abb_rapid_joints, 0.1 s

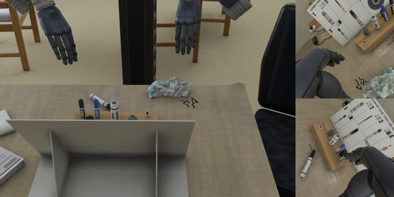R joints 34 57 -54 91 57 -83 -8, 542 -107 1079, 0 0 -100, 71 71 0, 96, tips 15 -12 123, 21 106 124, 4 106 125, -13 107 122, -28 104 102. L joints 69 49 -68 126 40 -97 30, 428 247 1081, 0 0 -100, -100 0 0, 96, tips 15 12 123, 21 -106 124, 4 -106 125, -13 -107 122, -28 -104 102. Torso joints 681. Base. Camera 1546 327 1691, -79 -13 -60, -16 99 -1
T_ROB_R: MoveAbsJ [33.8,56.9,-54.4,91.2,57.5,-83.3,-8.0], vmax, fine, tool0;
T_ROB_R: g_MoveTo 96.0;
T_ROB_R: Set_thumb [14.9,-12.0,123.1];
T_ROB_R: Set_index [21.1,105.7,124.2];
T_ROB_R: Set_middle [4.0,106.3,125.3];
T_ROB_R: Set_ring [-12.5,106.7,121.6];
T_ROB_R: Set_little [-28.1,104.4,102.2];
T_ROB_L: MoveAbsJ [68.6,49.1,-68.2,125.7,39.8,-96.8,30.3], vmax, fine, tool0;
T_ROB_L: g_MoveTo 96.0;
T_ROB_L: Set_thumb [15.0,12.0,123.1];
T_ROB_L: Set_index [21.1,-105.7,124.2];
T_ROB_L: Set_middle [4.0,-106.2,125.3];
T_ROB_L: Set_ring [-12.5,-106.9,121.5];
T_ROB_L: Set_little [-28.1,-104.4,102.2];
Set_torso [680.9];
Set_base [0.0,0.0,0.0];

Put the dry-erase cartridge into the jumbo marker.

T_ROB_R: MoveAbsJ [34.0,56.8,-54.4,91.9,57.5,-83.7,-7.7], vmax, fine, tool0;
T_ROB_L: MoveAbsJ [69.0,48.9,-68.1,126.1,39.9,-97.0,30.2], vmax, fine, tool0;
Set_base [44.5,-4.6,3.6];
